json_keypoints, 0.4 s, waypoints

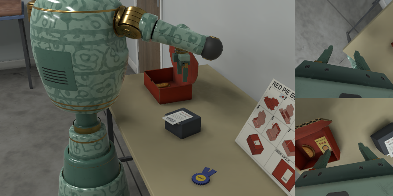R 363 -311 949, 2 0 -100, -78 -63 -2, 89. L 572 277 947, 0 1 -100, -27 -96 -1, 67. Base. Camera -1201 -994 1638, 79 44 -43, 48 -88 -2
{"right": {"points": [360.0, -310.9, 1068.8, 404.6, -276.8, 949.7, 320.4, -345.4, 948.0]}, "left": {"points": [572.6, 276.2, 1066.9, 560.5, 235.2, 946.6, 583.6, 319.0, 947.2]}, "base": [0.0, 0.0, 0.000]}

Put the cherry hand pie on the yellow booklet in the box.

{"right": {"points": [318.8, -406.3, 1065.9, 363.0, -378.1, 946.0, 276.8, -437.3, 945.9]}, "left": {"points": [572.4, 276.0, 1067.1, 560.4, 235.1, 946.8, 583.5, 318.9, 947.4]}, "base": [0.1, 0.1, 0.000]}
